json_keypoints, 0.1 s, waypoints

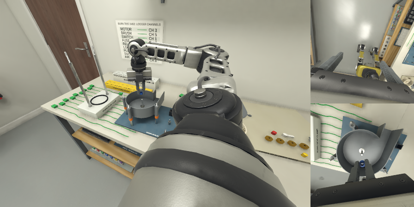R 342 -500 182, 0 0 -100, -87 -50 0, 16. L 300 164 442, 0 0 -100, 0 -100 0, 110. Base. Head -66 38. Camera 75 -79 488, 32 -72 -61, -91 -41 0
{"right": {"points": [342.1, -499.8, 301.8, 357.9, -490.7, 181.8, 327.0, -508.6, 181.7]}, "left": {"points": [299.5, 164.5, 562.3, 299.6, 99.4, 442.3, 299.5, 229.4, 442.2]}, "base": [0.0, 0.0, 0.000], "head": [-1.153, 0.662]}

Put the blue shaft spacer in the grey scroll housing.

{"right": {"points": [340.9, -501.1, 273.9, 349.9, -495.8, 154.0, 332.7, -505.9, 153.9]}, "left": {"points": [298.5, 165.3, 561.9, 298.6, 100.2, 441.9, 298.5, 230.2, 441.8]}, "base": [0.5, 0.0, 0.000], "head": [-1.139, 0.658]}
